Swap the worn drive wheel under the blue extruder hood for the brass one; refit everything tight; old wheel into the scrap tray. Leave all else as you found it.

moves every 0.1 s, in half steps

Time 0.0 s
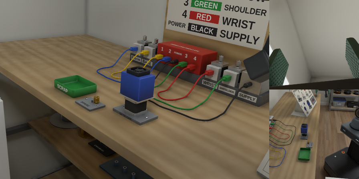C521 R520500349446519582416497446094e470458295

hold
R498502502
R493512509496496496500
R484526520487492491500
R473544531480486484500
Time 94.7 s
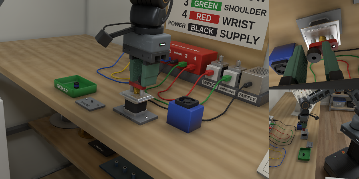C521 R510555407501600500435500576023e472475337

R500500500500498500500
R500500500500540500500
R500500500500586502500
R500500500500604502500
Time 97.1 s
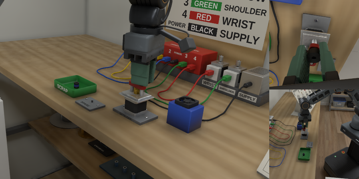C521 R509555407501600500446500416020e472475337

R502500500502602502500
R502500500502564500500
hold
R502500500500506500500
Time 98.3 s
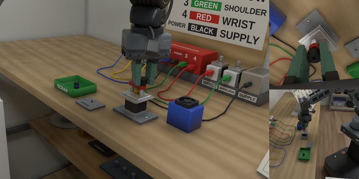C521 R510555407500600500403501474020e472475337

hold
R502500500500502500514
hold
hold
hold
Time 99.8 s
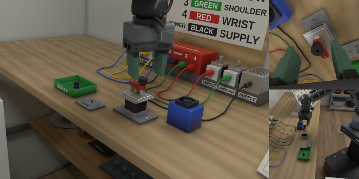C521 R511550406504600504412505453056e471472334

R518488484503440488500
R522494484503440488500
R522498482501440488500
R522500482500440486500
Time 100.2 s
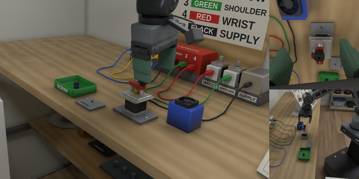C521 R516548402510599509443513419076e471469329

R522502482500440484500
R524502481500440484500
R524504481498440484500
R522508482496442482500
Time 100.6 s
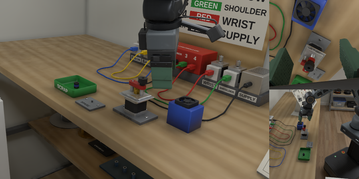C521 R521549398515598515487517402076e471467325

R520512484496440480500
R519514486496440480500
R517518488496442480500
R515522490494444481500
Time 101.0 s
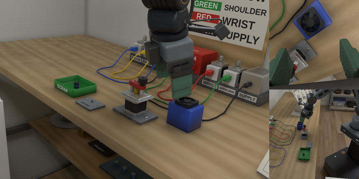C521 R525552395521596520534512407076e471466323

R509522493494446479500
R506522495494450481500
R504518498497464486500
R504512500497478490500
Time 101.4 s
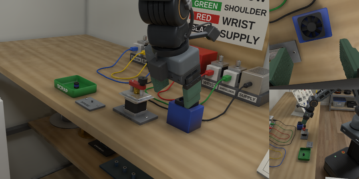C521 R527557394525593525566502425076e472466323

hold
hold
R500500500500500500500
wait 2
R504506504
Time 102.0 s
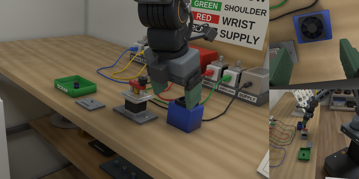C521 R527558394526593525570500428076e472466323

R511514509
R520526518500498502500
R527534525
R527538525
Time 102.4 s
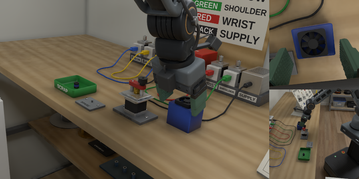C521 R532564398525593525570501429076e476470328

R522538520
R515532512
R509528507500498500500
R504520504
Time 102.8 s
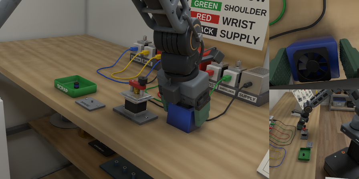C521 R535571401525594526571501430076e480475333

R502512502
R500504502
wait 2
R500500500
R500500500500500500475
hold
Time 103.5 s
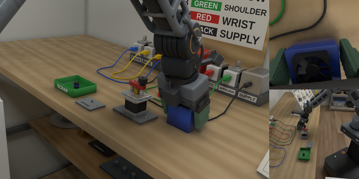C521 R535572401525593526571501430076e481476333

hold
hold
hold
hold
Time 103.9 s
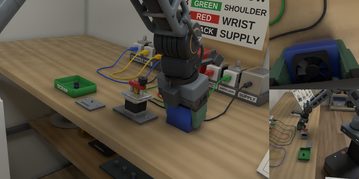C521 R535572401525593526571501430062e481476333

hold
hold
R500490500
R498476500
R496452502
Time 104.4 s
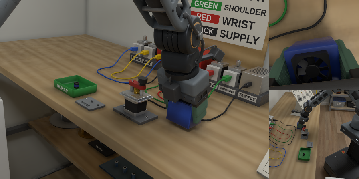C521 R535568401525593526571501430062e480475333

R490432503500500498500
R481420506
R471418509
R460426516
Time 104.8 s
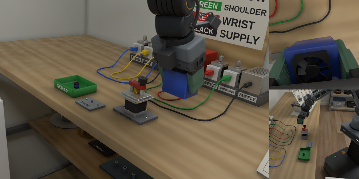C521 R530551403526593526571500429062e474469327

R444438522500500500500
R430454526
R424470526
R432494525500500500500
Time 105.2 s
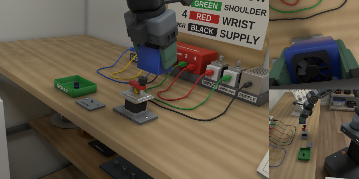C521 R515542408527593526571499429062e466465325

R444512522
R463520514502500500500
R483516506
R496508500
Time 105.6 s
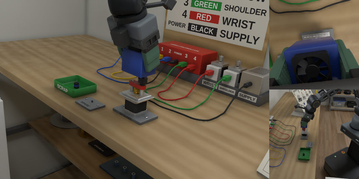C521 R508546411527593526571500429062e464465326

hold
R500500500
hold
R500502500
R500508500498500500500
R498516500496500502500
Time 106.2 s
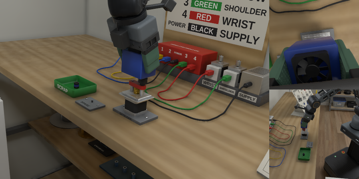C521 R508547411527593526571499429062e464466327

R498528502
R500540502
R500544500
R500540498
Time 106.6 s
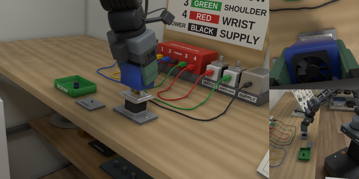C521 R508555411526593525571499429062e465468330

R500532498
R500524500
R500518500
R498522500
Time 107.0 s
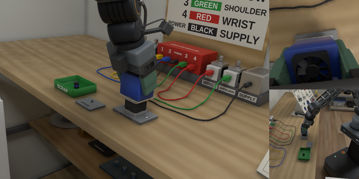C521 R508559411527593525570499429062e466469332

R498524500
R500526500
R498518500
R498512500
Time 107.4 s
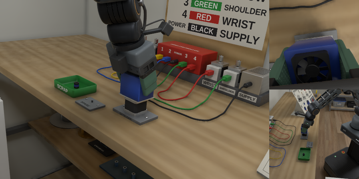C521 R508559411527593525570499429062e466469332

R498504500
R498498500
R498496500
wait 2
R500500500500500500500
hold
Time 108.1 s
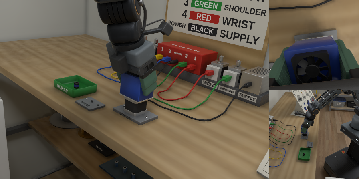C521 R508559411527593525570499429062e466469332

hold
hold
R500500500500500500514
hold
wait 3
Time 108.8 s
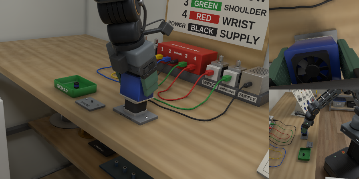C521 R508559411527593525570499429074e466469332

hold
hold
hold
R498496498
R496486496500500502500
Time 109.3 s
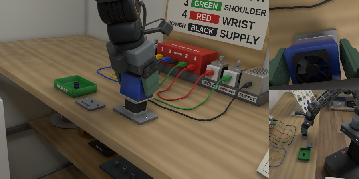C521 R508559411527593525570499429076e466469332

R489474491500500502517
R482460482
R471448473
R462442462
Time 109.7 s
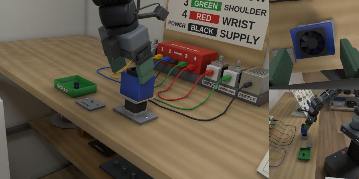C521 R503549406526593525570499429082e462465325

R455442455
R455446453
R460454460
R471466471
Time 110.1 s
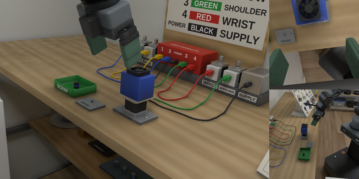C521 R493538397526593525570499429093e456458312

R482480482
hold
hold
R500500500
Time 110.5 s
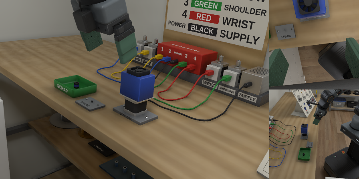C521 R492537395526593525570499429093e454457308

hold
hold
hold
hold
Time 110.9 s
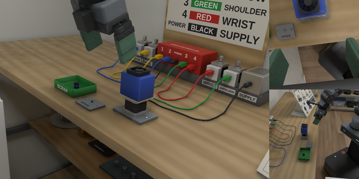C521 R492536395526593525570499429093e454457308

hold
hold
hold
hold
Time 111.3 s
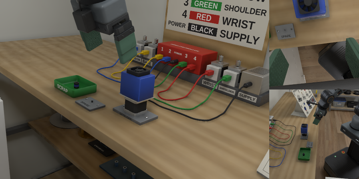C521 R492536395526593525570499429093e454457308

done
